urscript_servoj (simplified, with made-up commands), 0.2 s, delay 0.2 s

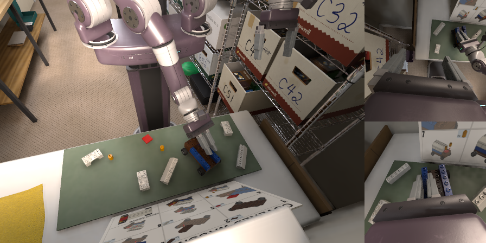R joints -42 32 84 40 33 -34 165, 498 109 69, 78 28 -56, 33 -94 -1, 14. L joints 38 -1 5 134 37 28 105, 353 339 329, 42 -3 -91, -10 -99 -2, 94. Torso joints 851. Base. Camera 772 -114 645, -58 22 -79, 30 95 5
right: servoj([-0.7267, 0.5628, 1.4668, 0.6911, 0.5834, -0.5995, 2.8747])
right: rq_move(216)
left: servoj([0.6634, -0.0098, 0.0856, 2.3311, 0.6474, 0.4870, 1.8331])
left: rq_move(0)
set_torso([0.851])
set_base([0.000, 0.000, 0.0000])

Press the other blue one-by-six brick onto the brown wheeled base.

right: servoj([-0.7270, 0.6182, 1.4519, 0.6638, 0.5813, -0.5985, 2.8785])
right: rq_move(254)
left: servoj([0.6627, -0.0055, 0.0842, 2.3266, 0.6436, 0.4891, 1.8378])
set_base([0.000, 0.000, -0.0001])
